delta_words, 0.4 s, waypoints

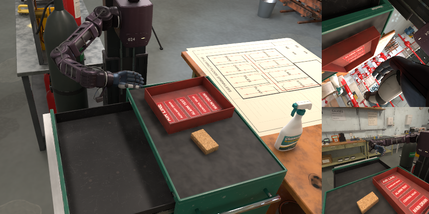R -33 727 1021, 98 2 -22, 20 37 91, 36, tips 13 15 104, 18 63 105, 3 64 106, -10 64 102, -23 66 92. Camera 1876, 5 63 77, 100 -8 0

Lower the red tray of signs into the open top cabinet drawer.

R right 66 down 49 away 28 tipaway 41 cw 4 tipleft 22 open 1t500500500i500500500m500500500r500500500l500500500
